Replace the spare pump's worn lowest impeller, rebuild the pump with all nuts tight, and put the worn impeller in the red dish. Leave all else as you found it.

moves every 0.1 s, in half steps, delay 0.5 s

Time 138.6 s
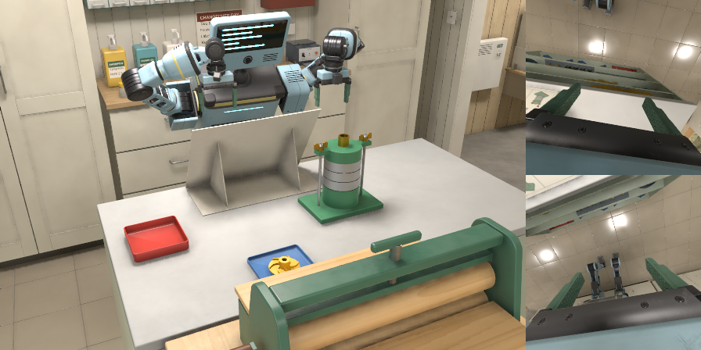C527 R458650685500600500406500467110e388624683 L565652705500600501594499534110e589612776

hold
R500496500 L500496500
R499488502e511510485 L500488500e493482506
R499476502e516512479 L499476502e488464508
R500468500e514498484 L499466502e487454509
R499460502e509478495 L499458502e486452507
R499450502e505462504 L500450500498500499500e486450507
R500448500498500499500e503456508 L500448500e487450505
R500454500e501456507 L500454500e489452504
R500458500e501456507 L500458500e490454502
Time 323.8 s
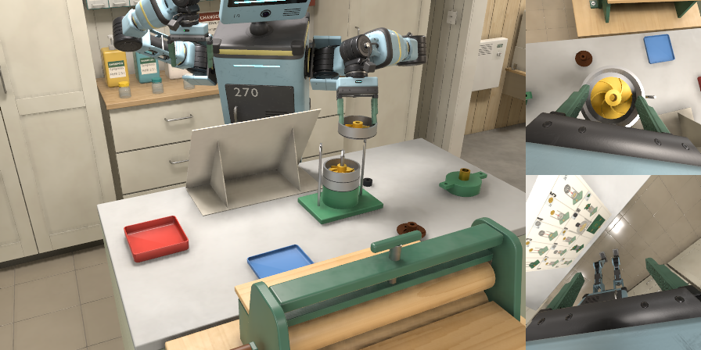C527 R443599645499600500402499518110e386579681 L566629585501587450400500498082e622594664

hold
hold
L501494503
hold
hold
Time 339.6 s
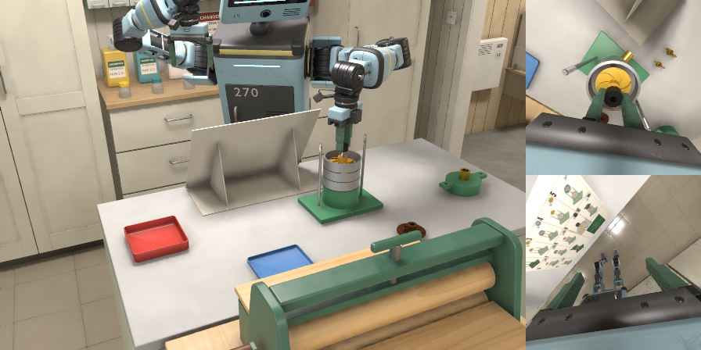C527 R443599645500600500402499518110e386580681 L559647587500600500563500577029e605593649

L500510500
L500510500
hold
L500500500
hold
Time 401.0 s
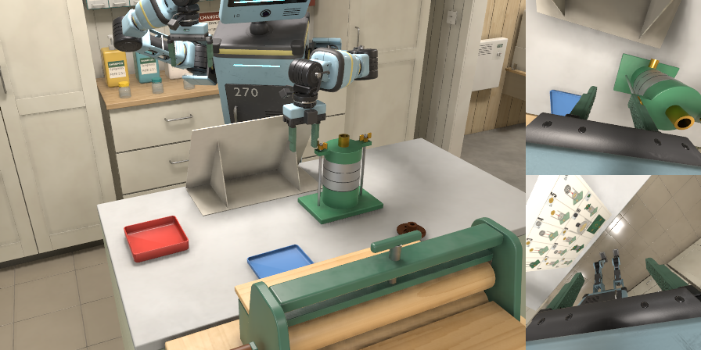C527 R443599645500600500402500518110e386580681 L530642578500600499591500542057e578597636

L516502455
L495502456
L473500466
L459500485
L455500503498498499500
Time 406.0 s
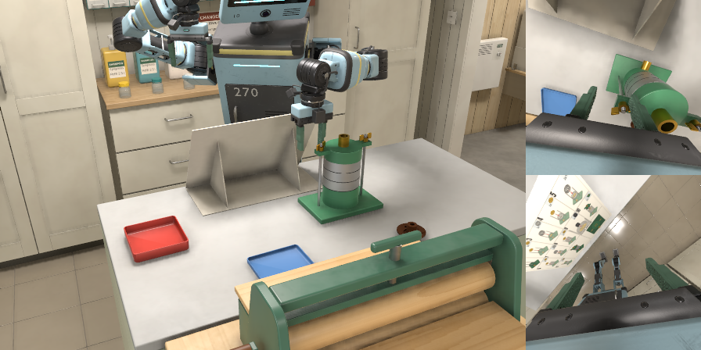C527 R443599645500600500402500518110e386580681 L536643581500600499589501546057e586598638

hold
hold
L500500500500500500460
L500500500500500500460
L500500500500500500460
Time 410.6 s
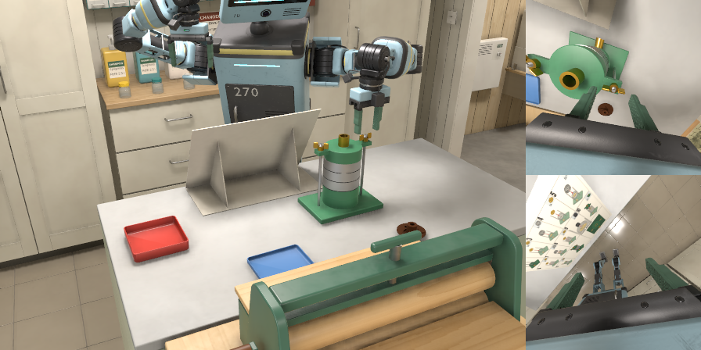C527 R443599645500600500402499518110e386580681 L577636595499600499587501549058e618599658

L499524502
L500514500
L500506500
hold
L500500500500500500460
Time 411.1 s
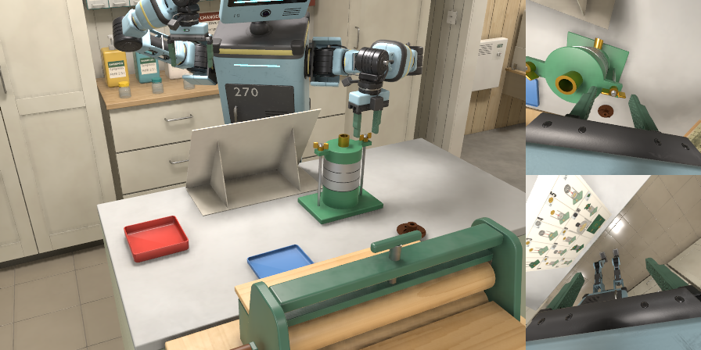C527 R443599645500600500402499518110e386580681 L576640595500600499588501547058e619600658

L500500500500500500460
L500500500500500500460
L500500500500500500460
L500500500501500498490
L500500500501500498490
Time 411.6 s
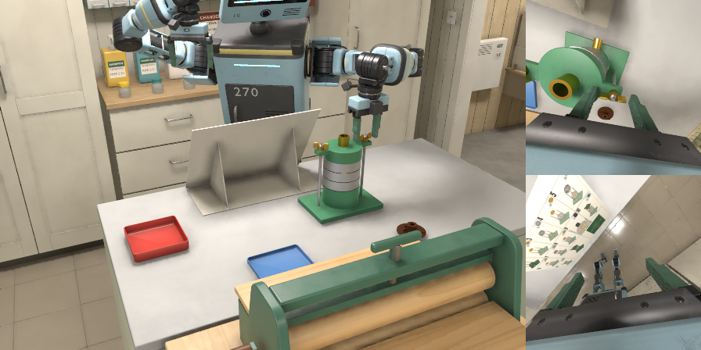C527 R443599645500600500402499518110e386580681 L577643595500600499588501547058e619602659

L500500500500500500490
hold
hold
hold
hold
L500500500500514500500
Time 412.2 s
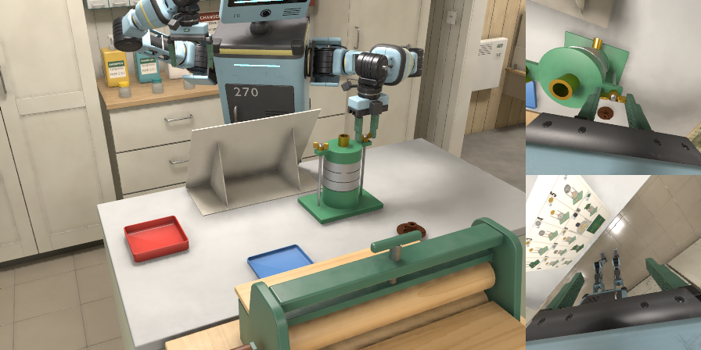C527 R443599645500600500402499518110e386580681 L576643595500600499588500547043e619602658

L500500500500528500500e501496503
L500500500500532500500
L500500500500532500500
L500500500500534500500
L500500500500532500500
L500500500500522500500
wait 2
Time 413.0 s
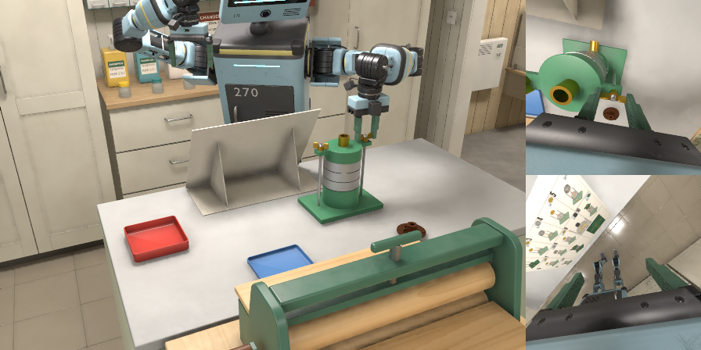C527 R443599645500600500402499518110e386580681 L576643595500600500594500533043e619601658

L500500500500502500515
hold
hold
hold
L500496500
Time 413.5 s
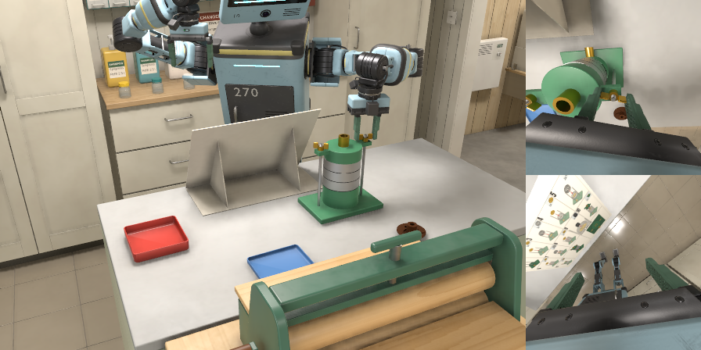C527 R443599645500600500402500518110e386580681 L576643595500600500599500513043e619602658

L502476501500506500500
L505454497502518501486
L516450488506538500500e481472488
L531462476509554499500
L543484463509564497500
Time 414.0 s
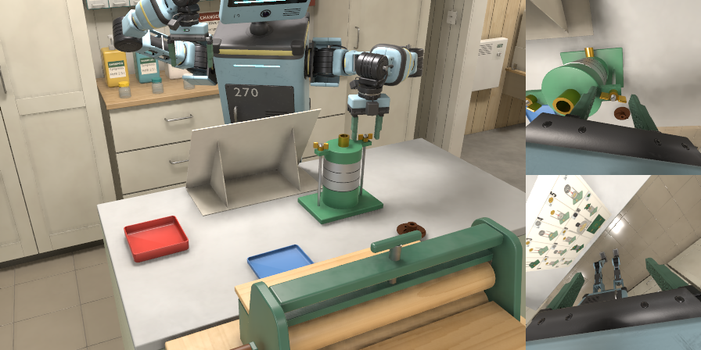C527 R443599645499600500402499518110e386580681 L576643595500600500599500512058e619602658

L551510457510570495500
L555528457508570494500
L555534456508570494500
L553538458507570492500
L551540457505570489500
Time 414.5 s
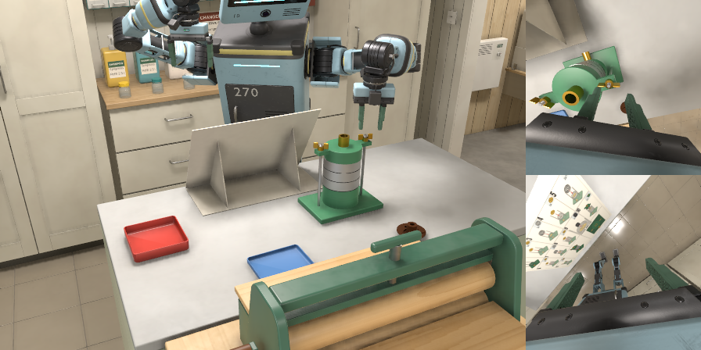C527 R443599645499600500402500518110e386580681 L580633593500600504599501486044e616597656

L551542457504570489500e475508480
L551542457504570489500e478508485
L549544457502570488500
L547546456500572487500
L547550456500572487500
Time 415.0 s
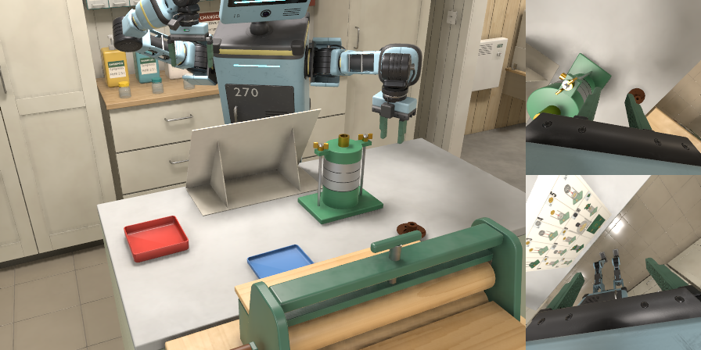C527 R443599645499600500402499518110e386580681 L594639581509599511570501428044e607600649

L547550458498570487500
L542552459495570488500
L540556460495570488500
L535558463493570489500e524524512
L530562463491570489500e528524517
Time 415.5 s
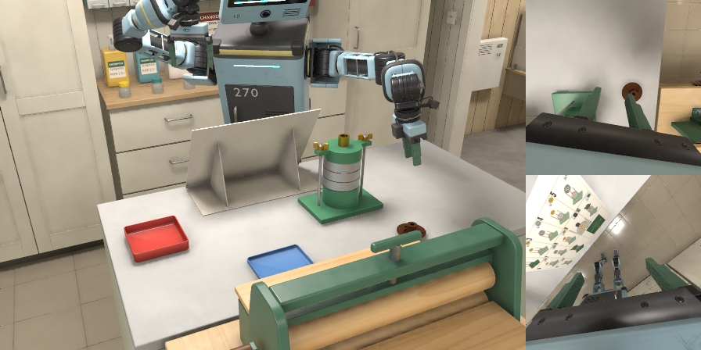C527 R443599645499600500402499518110e386580681 L607651570523597503511501401044e602604644

L525564468490572491500
L518568474490570493500
L512566481489566495500
L504560487491560495500
L500536494492536498500
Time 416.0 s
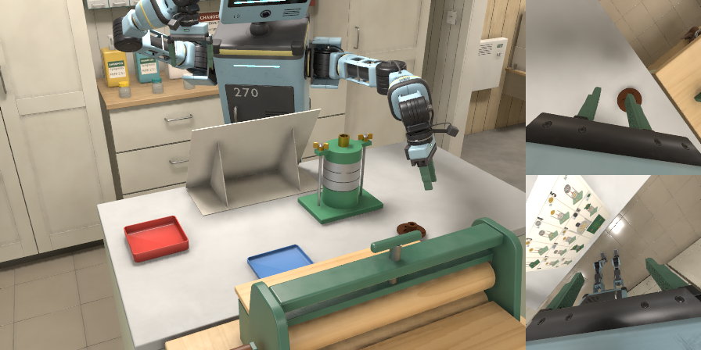C527 R443599645500600500402500518110e386580681 L618665559529594484448501414044e604611645

L499512497
hold
L500500500500500500500
hold
L496500499500502500500
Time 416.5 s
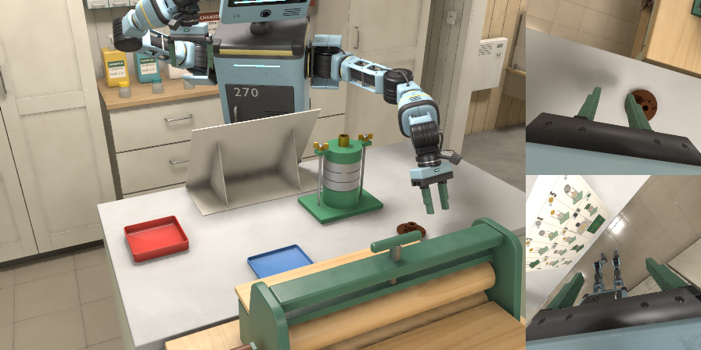C527 R443599645500600500402500518110e386580681 L623682553518591462408501461044e611620650

L475492492500510500500
L450484485500520500500
L431480481500526500500
L427486479500528500500
L442506484500526500500e479500485
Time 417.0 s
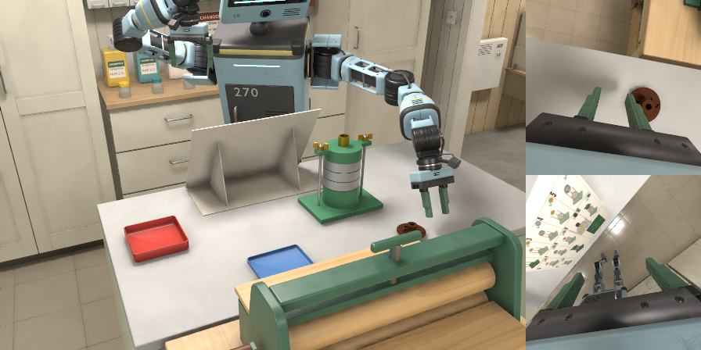C527 R443599645500600500402500518110e386580681 L623684552515590459406500466044e612621651

L465524491500520500500
L483520495
L494510498500504500500
hold
hold
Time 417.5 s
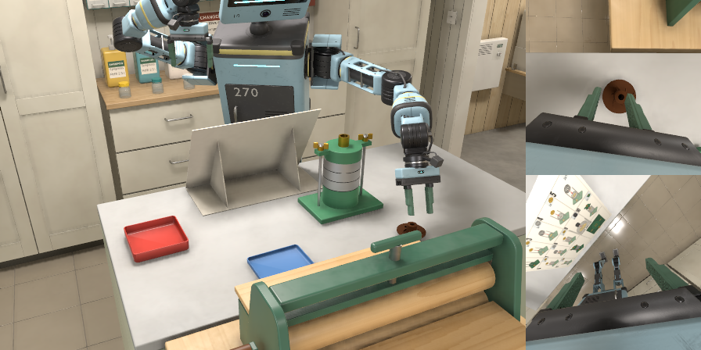C527 R443599645500600500402499518110e386580681 L608681548507590457401501486044e609620648

L500514500
L499526502
L499528502
L500522500
L500514500
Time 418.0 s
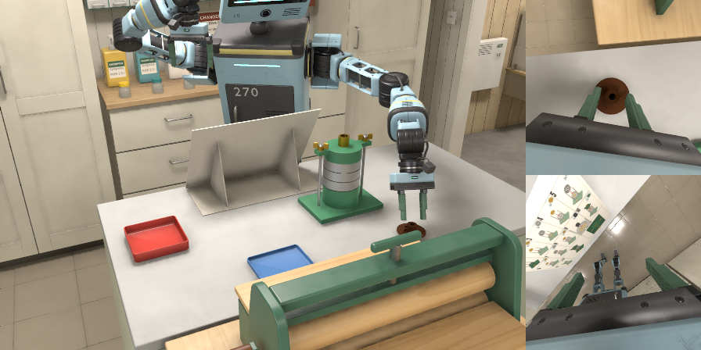C527 R443599645499600500402499518110e386580681 L604684547503590456400501494044e607621647

hold
hold
L500500500500500500460
L500502500500500500460
L500502500500500500462
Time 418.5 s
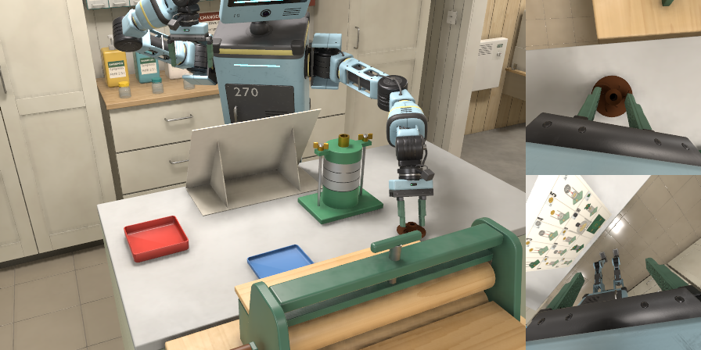C527 R443599645499600500402499518110e386580681 L604690547503590457400501493044e606624647

hold
hold
hold
L500472500500498500500
L500442500500496500500
L498410499499494502500
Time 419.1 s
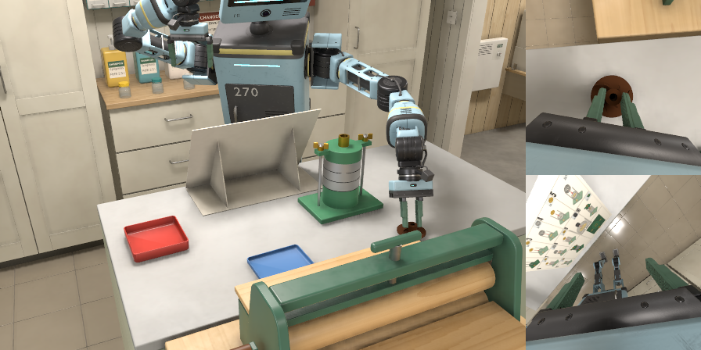C527 R443599645500600500402500518110e386580681 L604690547503590456400501493027e606624647

L495396503499492502500e511450504
L491390501500492500500e504446499
L487390500500492500500e498448499
L481394500500490500500
L477394501500490500500
L468400503500492500500
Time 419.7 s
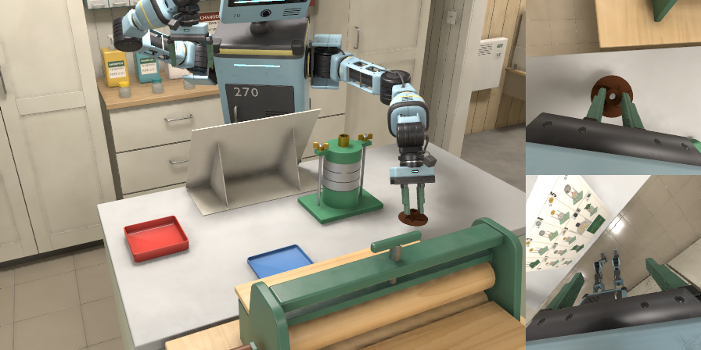C527 R443599645499600500402499518110e386580681 L604676547504590457401500490027e608620648

L460402502500492500500
L446408504500490500500
L432416504500490500500e460452488
L419432506500492500500e456454486
L408448507500492500500
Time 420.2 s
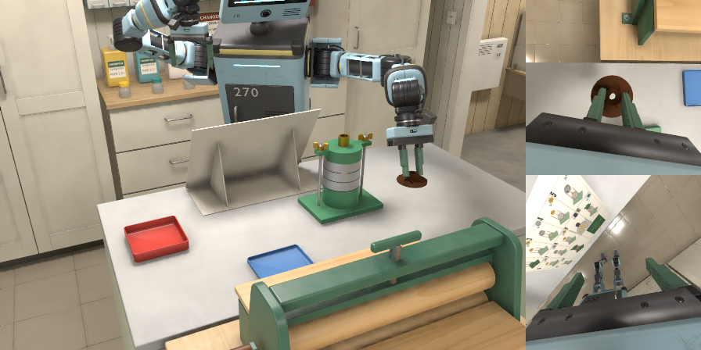C527 R443599645499600500402499518110e386580681 L599647548508590457402500481027e607606647

L400466506500490500500
L395480507500490500500
L393484507500492500500
L396484505500492500500
L406486506500492500500
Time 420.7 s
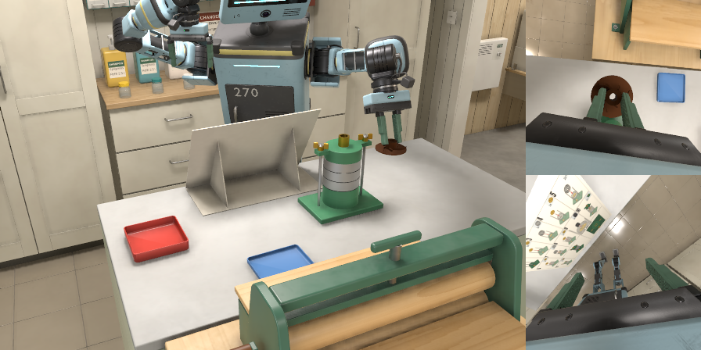C527 R443599645499600500402499518110e386580681 L582625549512590458404500473027e598594645

L420488507500494500500e440488490
L455492505500496500500e463486497
L485496502
hold
hold
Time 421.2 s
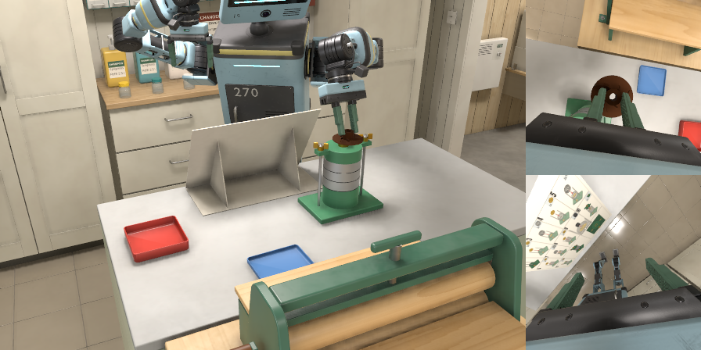C527 R443599645499600500402499518110e386580681 L554620551516590459406501465027e582590640

hold
hold
hold
B500498501
B501496502
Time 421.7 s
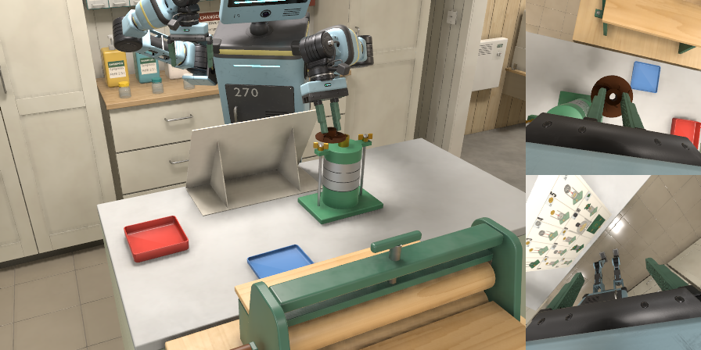C527 R443599645499600500402499518110e386580681 L545619551517590460407501462027e574588638

B501494503
B501492504
B502490505
B502489506
B503487507
B503485509
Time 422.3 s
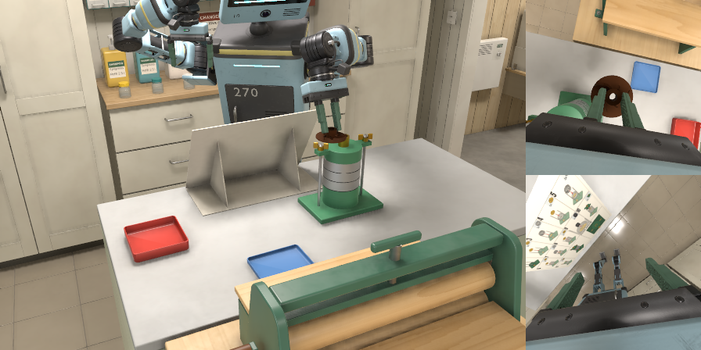C527 R442599645499600500402499517110e385580680 L546619551517590460408500462027e573588639

B503482510
B503481510
B504479510
B504478512
B504476513
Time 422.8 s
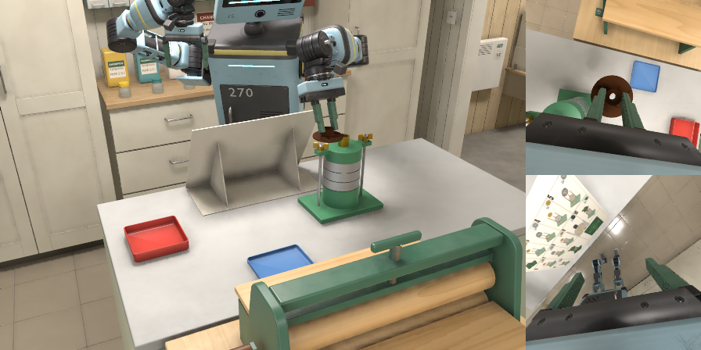C527 R439599643499600500401499515110e381580678 L543619552518590460408501460027e570588640

B505475514
B506473514
B506471515
B505470516
B505469517
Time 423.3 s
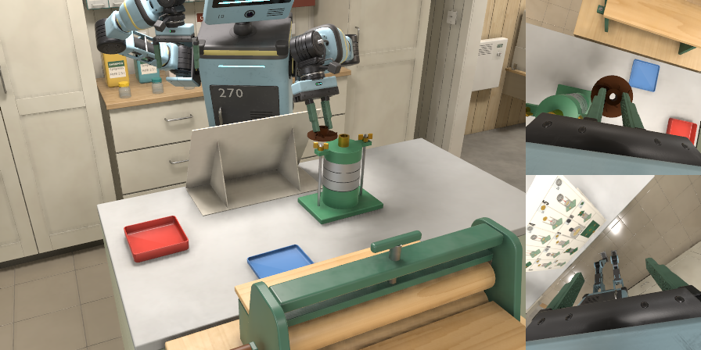C527 R431599641499600500401499511110e372580673 L540619554520590461410501456027e563588643

B506468517
B507466518
B507465518
B507465519
B507464519
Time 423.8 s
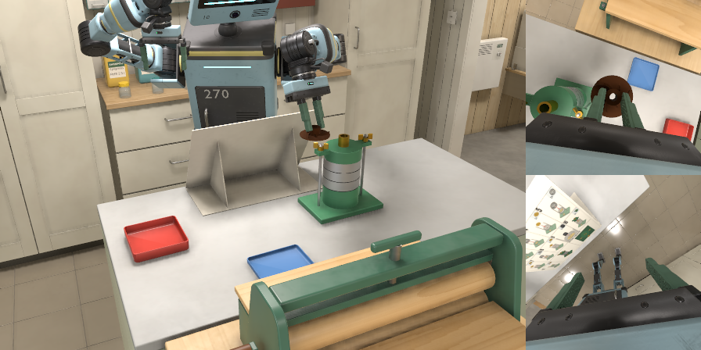C527 R422599636499600500400499506110e361580665 L535619556522590462413501451027e552588646

B507463520
B507462520
B507461521
B508461521
B508460521
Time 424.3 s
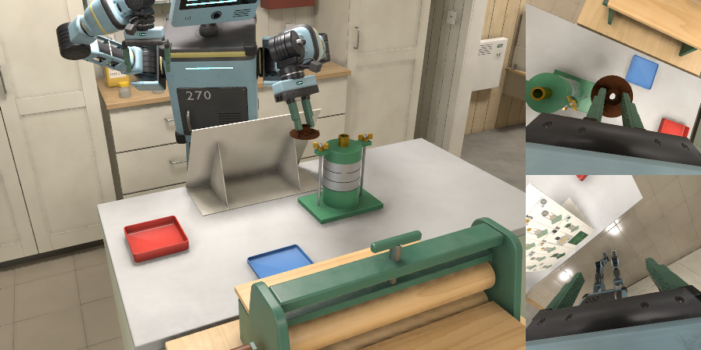C527 R410599630499600500400499499110e347580655 L528619558524590464416501446027e540588649

B508460521
B508460522
B508460522
B508460521
B508459521
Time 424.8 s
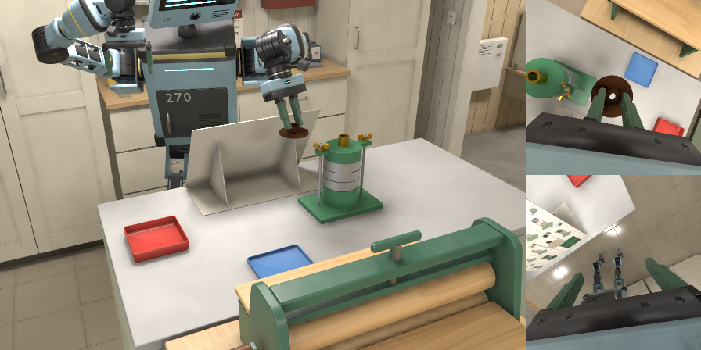C527 R397599623499600500400499491110e333580643 L521619560527590465421501439027e525588651

B508459522
B508460522
B507461521
B507461521
B508461521
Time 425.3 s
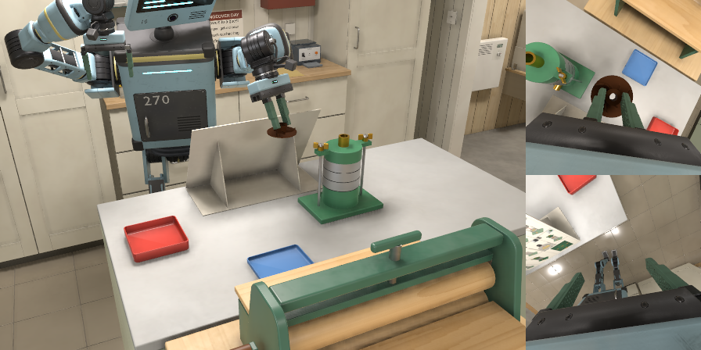C527 R385599614499600500401499483110e319580628 L513619561530590468426501433027e510588652

B508461520
B507462520
B507463520
B507464519
B507465518
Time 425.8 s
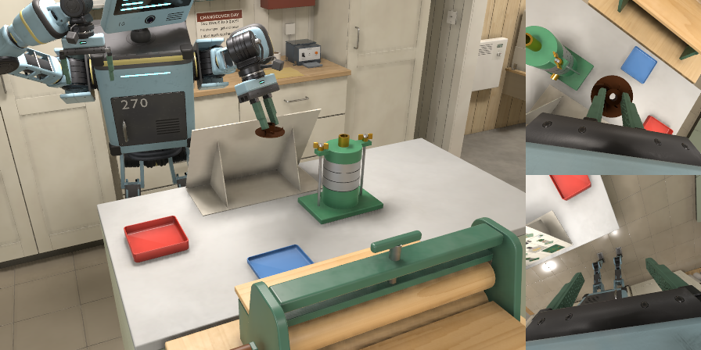C527 R373599604499600500403499475110e306580613 L505619562532590470432501427027e495588653

B506466518
B506467518
B506468517
B506470516
B506471516
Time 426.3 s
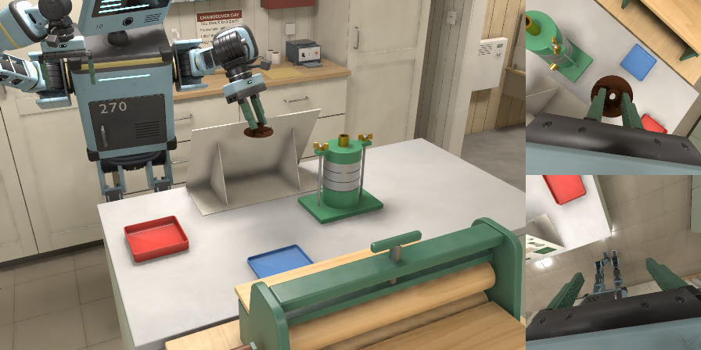C527 R362599594499600500405499468110e295580597 L498619561535590473437501422027e480588651

B505472515
B505474514
B505476513
B504477512
B504478511
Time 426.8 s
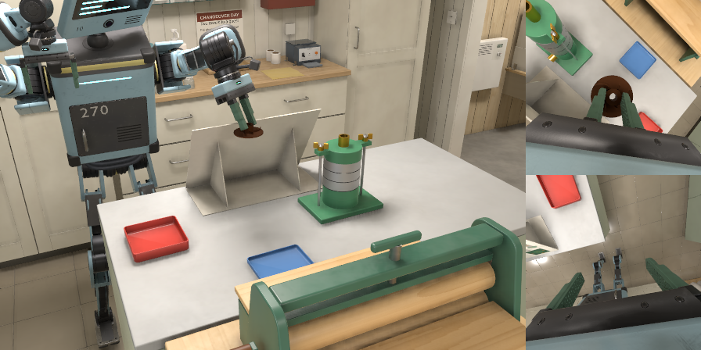C527 R354599584500600500408499462110e287580584 L491619561536590475443501418027e468588649

B504480510
B503482510
B503484509
B502486508
B502488506
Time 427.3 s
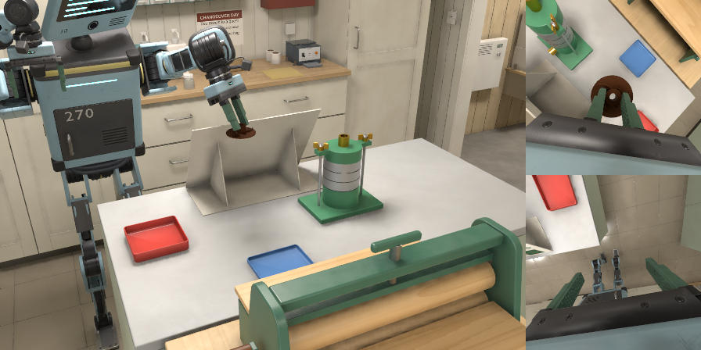C527 R348599576499600500410499457110e281580572 L486619560537590477447501415027e458588647

B502490505
B502492504
B501494504
B501495503
hold
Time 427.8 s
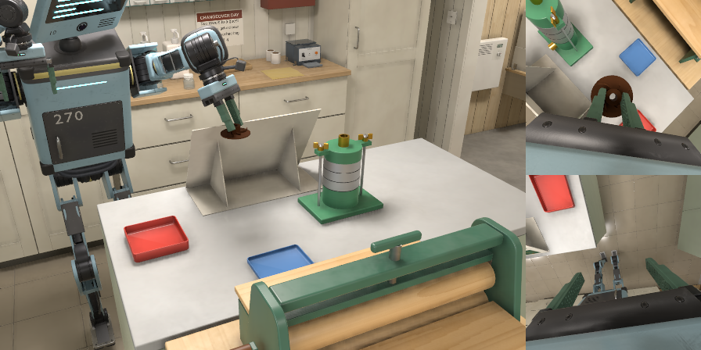C527 R344599571500600500411500454110e277580564 L483619560538590479450501413027e452588646

hold
hold
hold
hold
hold
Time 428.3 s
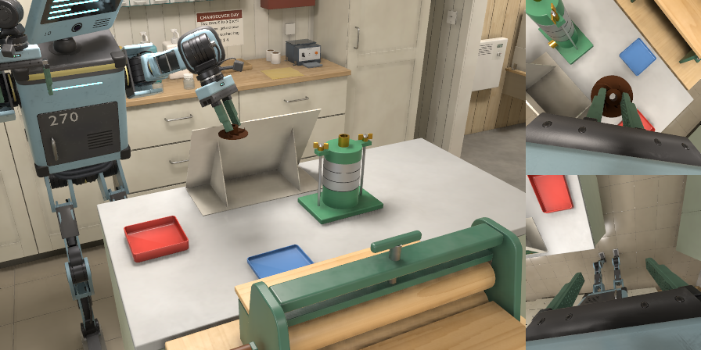C527 R343599568500600500412499452110e276580561 L481619559539590479451501413027e449588645

L482514495500498500500
L463534489
L445554479498496501500
L433564475498494501500
L424570474500494500500
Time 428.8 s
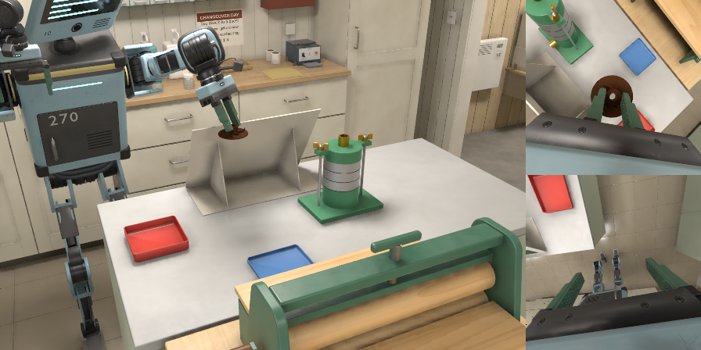C527 R343599568500600500412499452110e276580560 L481619559539590479451501413027e449588645

L424572474500494500500
L426570473500494500500e475524466
L426570475501494502500e470520467
L424572477501494502500
L427572474500492500500
